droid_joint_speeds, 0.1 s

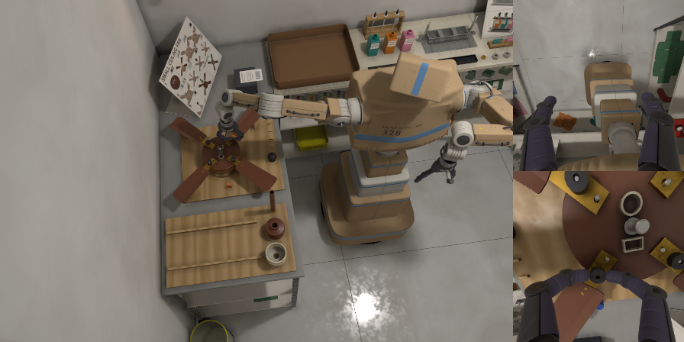R joints -5 116 -126 70 54 39 -146, -71 -744 89, 0 0 -100, -22 -98 0, 20, tips 0 -20 130, 0 17 131. L joints 115 10 -88 119 -84 23 -68, 282 92 152, 0 0 -100, 0 -100 0, 126, tips 0 75 146, 0 -74 147. Torso joints 454. Base. Camera 970 -629 1754, -46 -1 -89, 11 99 -7

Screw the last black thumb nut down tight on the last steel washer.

[0.34, 0.21, 0.20, 0.21, -0.69, 0.21, 1.67, 0.99, 0.000, 0.059, -0.044, 0.000, -0.085, -0.061, 0.00, 0.01, 0.00, 0.01, 0.00, 0.00, 0.00, 0.00, 0.000, 0.000, 0.000, 0.000, 0.000, 0.000, 0.000, 0.000, 0.000, 0.00]
